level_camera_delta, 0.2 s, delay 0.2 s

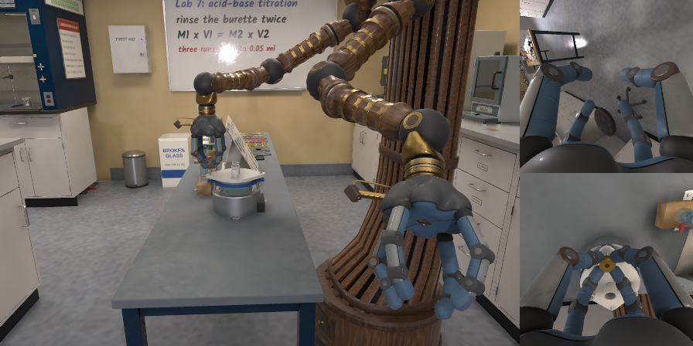R -188 343 1300, 0 100 0, 74 0 67, 22, tips 0 -20 179, 22 0 178, 0 22 179, -20 0 178. L 221 304 431, -22 67 -71, -62 46 64, 70, tips 0 45 179, 45 0 179, 0 -45 179, -45 0 179. Base. Camera 522, 0 28 96, 100 1 0

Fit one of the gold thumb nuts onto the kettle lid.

R500510500500500500485t501514493i480502489m500479488r519498489 L500500500500500500501t500500500i501500500m500500500r500500500 B500500500
